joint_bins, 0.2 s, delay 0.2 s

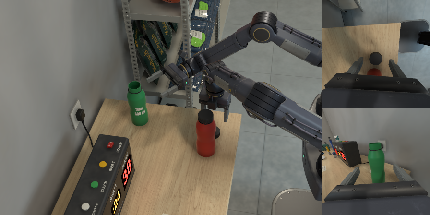R joints -5 66 -23 65 115 57 45, 763 -89 138, 70 71 -11, 71 -71 0, 100. L joints -11 58 29 76 -45 69 135, 517 -21 83, 0 0 -100, -99 16 0, 76. Torso joints 540. Camera 353 1129 1305, 22 -67 -71, -97 -23 -8

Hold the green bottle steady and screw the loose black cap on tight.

126 143 130 99 124 116 142 232 132 132 125 132 124 119 128 176 128
